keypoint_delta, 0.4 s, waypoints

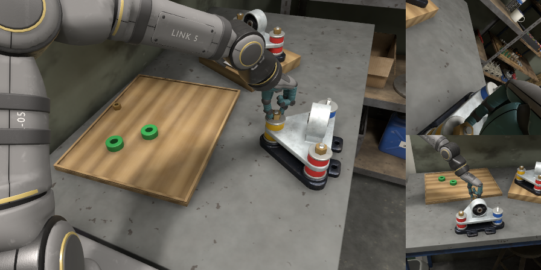R 132 422 527, 0 100 1, 88 0 47, 8, tips 13 24 105, 13 52 106, 6 37 58. Base. Camera 516, -4 67 74, 100 6 0

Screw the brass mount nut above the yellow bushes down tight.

R500500500495500498503500502t488500500i511500500m500500499 B500500500
